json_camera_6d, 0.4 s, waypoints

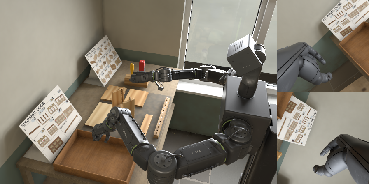R -27 -75 1609, -53 -10 84, -84 19 -51, 16, tips 13 19 105, 13 59 106, 6 37 62, -9 34 55, -18 33 50. L -164 214 1241, -1 82 58, 96 18 -23, 14, tips 13 -21 104, 13 -58 106, 5 -36 63, -9 -34 56, -18 -33 50. Base. Camera 2134, 2 -81 -58
{"right": {"position": [-0.027, -0.075, 1.609], "rotation": [0.113, 0.977, 0.183, -0.840, 0.192, -0.508], "gripper": 0.016, "thumb": [0.013, 0.019, 0.105], "index": [0.013, 0.059, 0.106], "middle": [0.006, 0.037, 0.062], "ring": [-0.009, 0.034, 0.055], "little": [-0.018, 0.033, 0.050]}, "left": {"position": [-0.164, 0.214, 1.241], "rotation": [0.286, -0.552, 0.783, 0.958, 0.175, -0.227], "gripper": 0.014, "thumb": [0.013, -0.021, 0.104], "index": [0.013, -0.058, 0.106], "middle": [0.005, -0.036, 0.063], "ring": [-0.009, -0.034, 0.056], "little": [-0.018, -0.033, 0.050]}, "base": [0.000, 0.000, 0.000]}

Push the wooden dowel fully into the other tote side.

{"right": {"position": [-0.030, -0.053, 1.634], "rotation": [0.213, 0.967, -0.136, -0.891, 0.135, -0.434], "gripper": 0.012, "thumb": [0.013, 0.021, 0.105], "index": [0.013, 0.058, 0.106], "middle": [0.006, 0.037, 0.062], "ring": [-0.009, 0.033, 0.055], "little": [-0.017, 0.033, 0.050]}, "left": {"position": [-0.164, 0.214, 1.241], "rotation": [0.286, -0.553, 0.783, 0.958, 0.175, -0.227], "gripper": 0.013, "thumb": [0.013, -0.021, 0.104], "index": [0.013, -0.058, 0.106], "middle": [0.005, -0.036, 0.063], "ring": [-0.009, -0.034, 0.056], "little": [-0.018, -0.033, 0.051]}, "base": [0.000, -0.001, 0.000]}
